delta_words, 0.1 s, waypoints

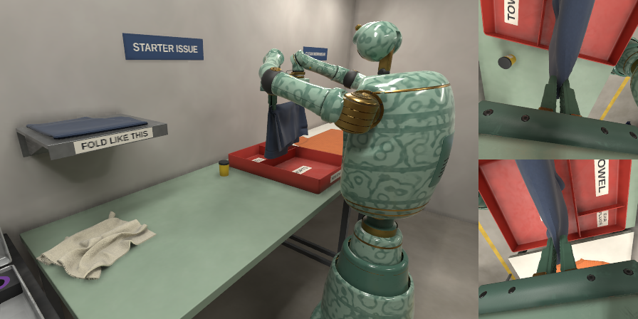R 295 194 1482, -1 100 -1, -74 0 67, 8. L 152 195 1311, 1 100 0, 75 -1 -66, 7. Base. Camera 554, 0 32 95, 100 1 0

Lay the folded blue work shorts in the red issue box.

R right 17 down 2 away 25 tipright 1 close 3 L right 16 down 1 away 24 tipaway 1 close 1 B500500500
